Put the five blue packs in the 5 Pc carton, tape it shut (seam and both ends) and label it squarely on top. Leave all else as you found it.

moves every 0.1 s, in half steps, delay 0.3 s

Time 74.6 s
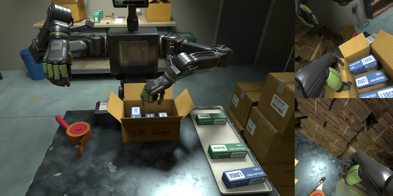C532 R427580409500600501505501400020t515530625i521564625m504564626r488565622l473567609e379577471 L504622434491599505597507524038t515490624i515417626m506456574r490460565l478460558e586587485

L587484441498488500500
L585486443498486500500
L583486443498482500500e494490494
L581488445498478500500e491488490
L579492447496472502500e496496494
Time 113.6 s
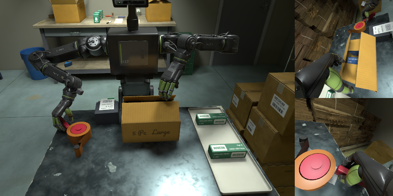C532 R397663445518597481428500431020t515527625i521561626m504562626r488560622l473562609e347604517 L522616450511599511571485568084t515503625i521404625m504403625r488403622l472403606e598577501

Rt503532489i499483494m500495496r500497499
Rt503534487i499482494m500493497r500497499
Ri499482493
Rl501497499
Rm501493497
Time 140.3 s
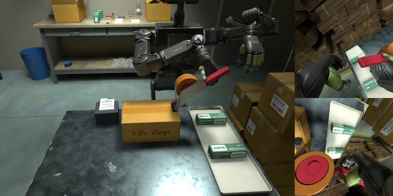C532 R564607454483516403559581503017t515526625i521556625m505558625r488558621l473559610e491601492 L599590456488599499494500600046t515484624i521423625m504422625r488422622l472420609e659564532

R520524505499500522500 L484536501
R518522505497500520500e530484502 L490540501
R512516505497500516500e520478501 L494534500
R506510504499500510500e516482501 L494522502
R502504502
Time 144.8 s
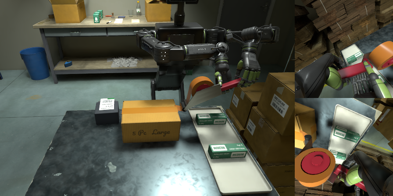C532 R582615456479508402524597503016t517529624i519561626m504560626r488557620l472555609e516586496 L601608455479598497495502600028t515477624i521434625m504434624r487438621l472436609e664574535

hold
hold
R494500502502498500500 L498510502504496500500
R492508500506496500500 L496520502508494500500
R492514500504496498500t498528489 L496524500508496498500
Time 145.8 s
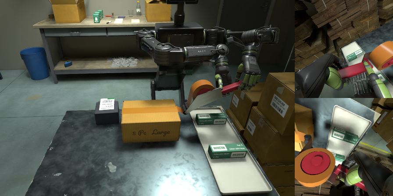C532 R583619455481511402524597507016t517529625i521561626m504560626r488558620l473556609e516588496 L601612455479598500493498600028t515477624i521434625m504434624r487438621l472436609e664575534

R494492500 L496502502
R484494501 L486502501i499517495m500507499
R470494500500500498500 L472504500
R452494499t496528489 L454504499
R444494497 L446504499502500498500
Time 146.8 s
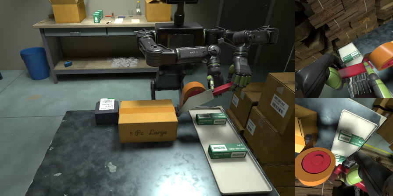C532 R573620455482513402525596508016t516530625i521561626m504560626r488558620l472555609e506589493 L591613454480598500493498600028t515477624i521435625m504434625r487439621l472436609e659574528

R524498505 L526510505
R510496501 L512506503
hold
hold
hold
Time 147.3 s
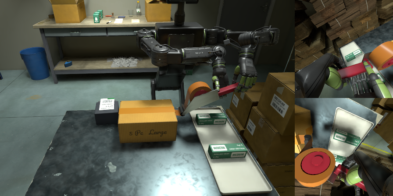C532 R580621455481512403525597507016t516529625i521561626m504560626r488558620l473556609e513589495 L599614455480598500493498600028t515477624i521435625m504434625r487439621l472436609e663575533

R486504501 L488514501
R474512499 L476522499
R458510498 L460520498
R450500497 L450510499
R464496500 L464504502
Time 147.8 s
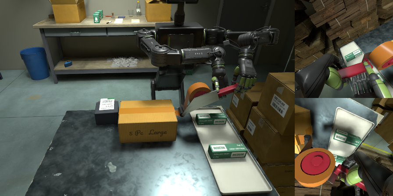C532 R578623455481512403525597507016t516529625i521561626m504560626r488558620l472556609e512590494 L597616455480598500493498600028t515477624i521435625m504434625r487439621l472436609e662575532

Rt494527490 L488506505
R512496503 L514508505
R526498505 L530510504i499517494r501501500
R526500505498500500500 L528510504
R518500503 L520508505
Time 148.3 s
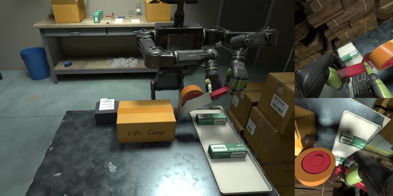C532 R571624454481512403525596507016t516529625i521561626m504560626r488558620l472556609e504591493 L590617454480598500493499600028t515477624i521434625m504434625r487439621l472436609e659576528

R508496504 L508506504
hold
R496494502
hold
R498496502 L498504504
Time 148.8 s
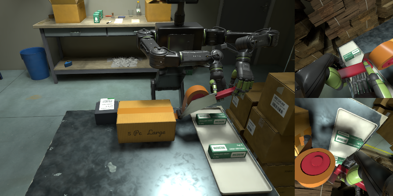C532 R577626455481512403525597507016t515529625i521561626m504560626r488558620l472556609e510592494 L596619454480598500493498600028t515477624i520435625m504434625r488438622l472436609e662577531

R494508502498500498500 L494516502500498498500e498496498
R484518501 L486526503e494500492
R466514500 L466520502500500498500
R454504499 L454512499
R464498500 L466506500
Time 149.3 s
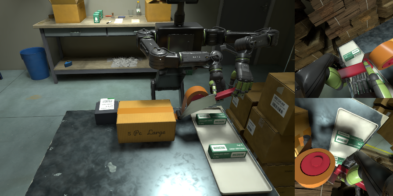C532 R576628455481511402525597506016t515529625i521561626m504560626r488558620l472556609e509594494 L595621454480598500493499600028t515477624i520434625m504434625r488438622l472436609e661577530

R488496503 L488506503
R510496503498500500500m501491496 L514508505
R526498505 L528510506
R526500507 L528508504
R520500505 L520508503
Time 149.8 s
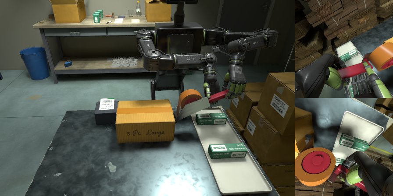C532 R571630454481511402526596506016t515529625i521561626m504560626r488558620l472556609e504595493 L590623454480598499493499600028t515477624i520435625m504434625r488438622l472436609e659577527

L508506504
hold
L498502502
L500502502
R498490502500500496500 L498496502500500496500
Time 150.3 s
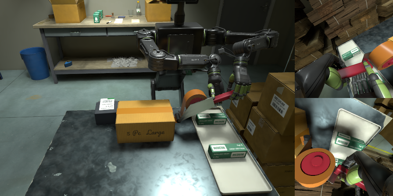C532 R575631455481511402526596506016t515529625i521561626m504560626r488558620l472556609e509595494 L594624454480598500493499600028t515477624i520434625m504434625r488438622l472436609e661578530

R486470501501500484500 L482470503501500484500
R470450500500500472500 L462442502502500472500
R458444498500500466500 L444430501504500464500
R454448499502500464500e423488492 L438434502504500462500e413430447
R452452499502500462500e420494497 L436438500504500462500e403430453
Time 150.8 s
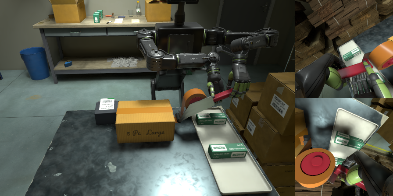C532 R574627455482513402533594506016t515529625i521561626m504560626r488558620l472556609e506595493 L593619454487599500493499600028t515477624i520434625m504434625r488438622l472436609e659576528

R452454497502500462500e420506503 L434442500504500462500
R448458497502500462500 L430448500504500462500
R444462497502500462500 L428452500504500462500
R446470497500500466500 L430462502504500464500
R452474497500502472500 L438470502502500470500
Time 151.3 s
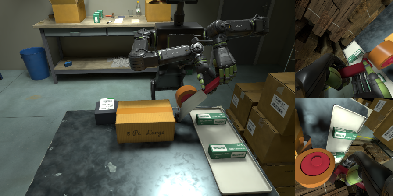C532 R562616454488520403562578509016t515529625i521561626m504560626r488558620l473556609e485594492 L577602453521598502492499600028t515477624i520434625m504434625r488438622l472436609e636559515

R470484498501502484500 L464484502501500482500
R490492501 L490494505
R502494502500500498500 Lt501470490i500519493m501508497r500502499
hold
hold
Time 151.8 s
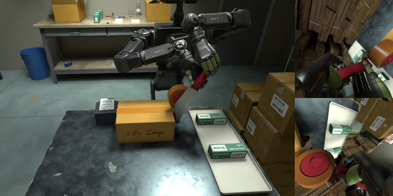C532 R551610453493524403579561509016t515529625i521560626m505560625r488558620l473556609e467598496 L562593452544590504492500600028t516477624i520434625m504433625r488438622l472436609e610551510

R484494497502504494500 L484498501504502494500
R472492496503506488500 L468494496505504488500
R466494496t494528489m500492497r501495498l500497499 L466496498
R470496500 L474500501
R484498499 L488502505
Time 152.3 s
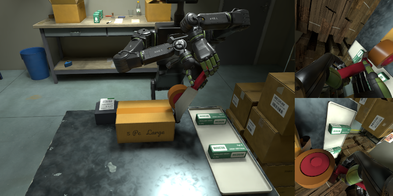C532 R550610453493525403580559509016t515529625i521560626m505560625r488558620l473556609e466598496 L561593452546589504493499600028t516477624i521434625m504434625r488438621l472436609e607550510

R494498498 L504506504
R514496499500502504500 L526504505500500502500
R534490500500502508500 L546498505500500506500e554496507
R550478503 L560484507e561492513
R556468507 L563474510500500502500t500470490r500501500e553488515
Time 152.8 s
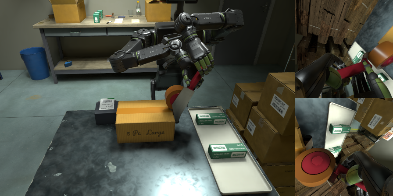C532 R547610453493526404582557509016t515529625i521561626m504560626r488558620l472556609e461599498 L557592451548587504494499600028t515477624i521434625m504434625r488439621l472436609e600551509

R536474506 L543478510
hold
hold
R494496498
R494498498 L498502504
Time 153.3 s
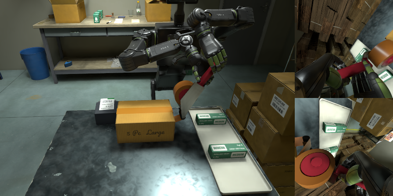C532 R558605454492525404580560509016t515529625i521560626m504560626r488558620l472557609e473595494 L569588452545589504494499600028t515477624i521434625m504433625r488438622l472436609e613548512

R478506499500500498500 L482510503502500498500
R460516498502500496500 L462518500504498496500
R450514497502500494500 L450518499504498494500
R448508497502500494500 L450512501502500494500
R456500497500500494500 L458504502500500494500
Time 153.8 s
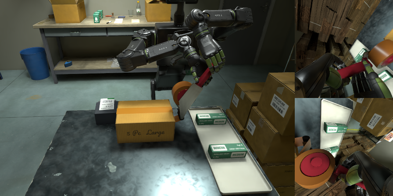C532 R555607453492525404580559509016t515529625i521560626m504560626r488558620l472557609e471596494 L566589452546589505494498600028t515477624i521434625m504433625r488438622l472436609e611549512

R466496498 L468498504500500494500
R478494497500502498500 L484500503e476516493
R486498497t495526490i499478491m500491496 Le493520490
Lt500470490i500518494r500504499
L502506502502500500500
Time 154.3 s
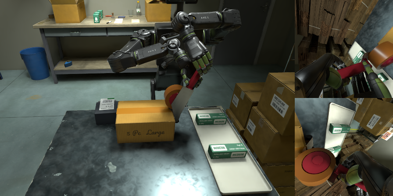C532 R545608453495526404583555510016t515530625i520562626m504560626r488558620l472556609e458599499 L554590451550586505493499600028t515477624i520434625m504434625r488439621l472436609e596551510

hold
Lr500499500
R494498498 L506506504502500500500
R516496501498502506500t495526490i502476491 L532506506502500504500
R542494502499502510500 L560504507501500510500r500502499
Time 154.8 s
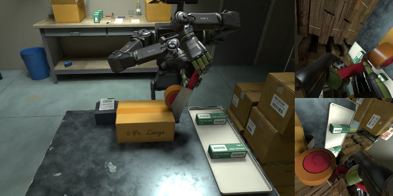C532 R545609453495527404583555510016t515530625i518562626m503560626r488558620l471555609e458599499 L554590451550587505493498600028t515477624i521434625m504434625r488441621l472436609e596552509

R558480503498502508500 L575490508
R560470505t495528489i498481492r500496498 L569476510
R536476506i497483493m501493497 L541478510
hold
L500498504
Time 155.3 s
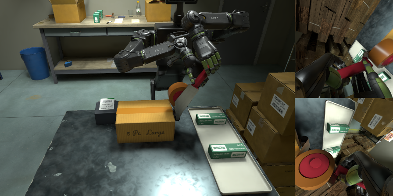C532 R554606453492526404580559509016t515528625i524559626m503559625r488558620l472557609e467597495 L565590451545589505493498600028t515477624i521434625m504433625r487439621l472436609e608552509

hold
Lt500477494i499514496m500506498
R500496500 Lt500492499i500505499m500502500r500501500
Lt500501500i500499500m500499500r500499500l500499500
Lt500503500i500497500m500497500r500496500l500496500
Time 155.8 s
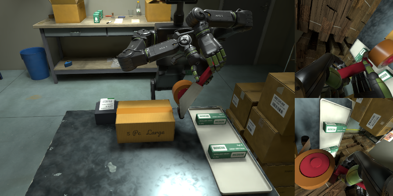C532 R557605453492526404580559509016t515528625i522559626m504559625r488558620l472556609e472595494 L567588452545589505493498600028t515477624i521434625m504433625r487439621l472436609e612551510

Lt499504500i500495500m500495500l500494500
Ri498481492l501497499 Lt499507500i500491500m500491500r500485500l500488500
Lt499504500m500493500l500488500
Lt500502500i499496500
R502496504500500502500 Lt500499500
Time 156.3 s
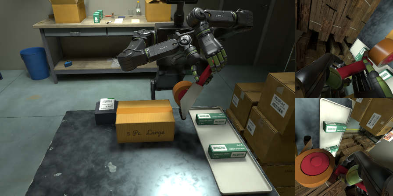C532 R556605453492526404580559509016t516528625i522560626m504559625r488557620l473555608e472595494 L568588452546589506493497600036t515481624i522430625m504429626r487436621l472432609e612552510

hold
Rt494530488r500498500l500499500
hold
hold
hold
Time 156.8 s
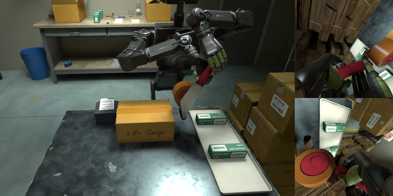C532 R557605453492526404580559509016t516528625i523559626m504558625r488557619l473554608e472595494 L568588452546589506493497600044t515483624i521424625m504424625r487423621l472421609e612552510

L498496504
L494484502
L488470501500500502500
L490458501500504504500
L500452504498508508500
L526458507499514514500e545486515
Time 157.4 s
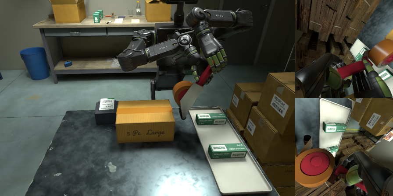C532 R557605453492526404580559509016t516528625i523559626m504558625r488557620l473555609e472595494 L568587452546589506493497600044t515483624i521424625m504424625r487423621l472421609e611551511

L553470509499520518500
R510488503500500504500 L571484512499522522500
R516474505500500506500 L575494520499524524500
R514450507498498508500 L572506534501524524500
R506430508498498508500 L567518550501524524500
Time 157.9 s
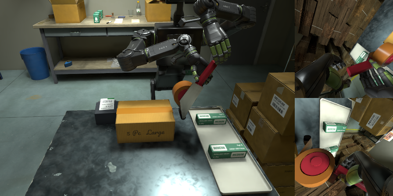C532 R556605453492526404581559509016t516528625i523559626m504558625r488557620l473555609e472595494 L571577452538593501503497600044t515483624i521424625m504424625r487423621l472421609e619548514

R484418505i497480491r501497499l501499500 L562528563499524522500e611554558
R466420504500500498500 L560532569499524522500e604556568
R462438500500500496500 L560534569501524522500e597564577
R470460500500500496500 L560536567501524524500e585566585
R484480499i500479491l499500500 L560536565501524524500e573564592
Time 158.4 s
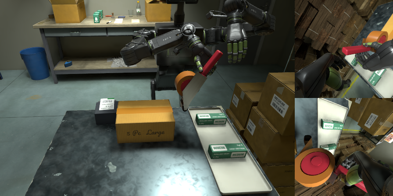C532 R558591454492525404578562510016t516528625i522560626m504558625r488557620l473554609e476586493 L589581462516599496527500596044t515483624i521424625m504424625r487423621l472421609e650560525

L562534565501524522500e562562597
L560534565501524522500e548550601
L551532559501522520500
R496496504 L537522546501516516500
Rr500498499l501499500 L524514531503510510500
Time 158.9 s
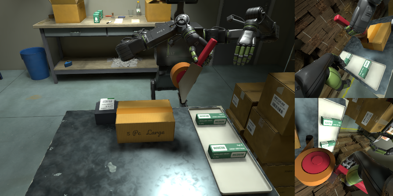C532 R552582454493526404580559510016t516528625i522560626m504558625r489556620l473554609e471582494 L605591480492600495548508588044t515483624i521424625m504424625r487423621l472421609e673577550

R496496500500502502500 L511506513502506504500
hold
hold
hold
hold
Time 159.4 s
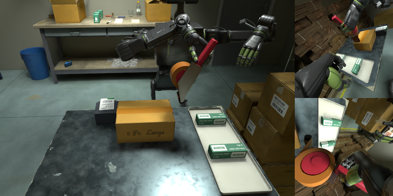C532 R552582454492526404580560510016t516528625i523560626m504558625r488557620l473554609e471582494 L614597491479598498558514581044t515483624i521424625m504424625r487423621l472421609e678584568

hold
R498496504
R498496504
Rt493529488l502499499
hold
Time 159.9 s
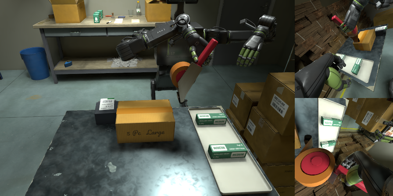C532 R553582454492526404580560509016t516528625i523560626m504558625r488557620l473554609e472582494 L614597490479598498558514580044t515483624i521424625m504424625r487423621l472421609e678584567

hold
Rl500501500 B503497503
B512490511
R494498500500498502500 B523479522
B533470532
Rl499501500 B539466536
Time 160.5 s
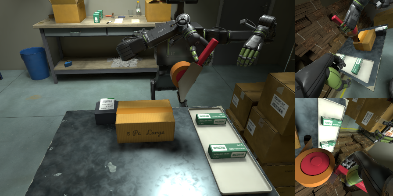C532 R553581454493525404580560510016t516528625i523559626m504558625r488557620l474555609e472582493 L615597490479598498557514581044t515483624i521424625m504424625r487423621l472421609e678584567

B539466536
B534470532
B525478524
B513489513
hold
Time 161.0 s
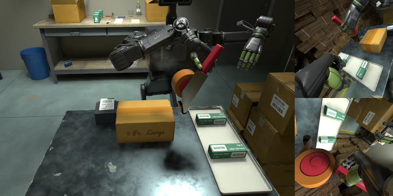C532 R553582433505526404578560520016t515528625i523559626m504558625r488557620l473556609e468582467 L610597477480598496547513587044t515483624i521424625m504424625r487423621l472421609e666584563

hold
hold
hold
hold
hold
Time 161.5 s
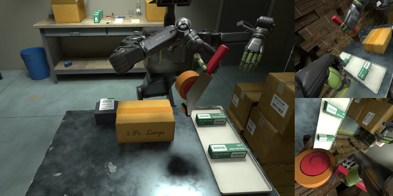C532 R556581431509525404577560523016t515528625i523559626m504558625r488557620l473557609e469582456 L611597477480598495544514589044t515483624i521424625m504424625r487423621l472421609e661584563

hold
hold
L498496506
hold
R486498499500500500500
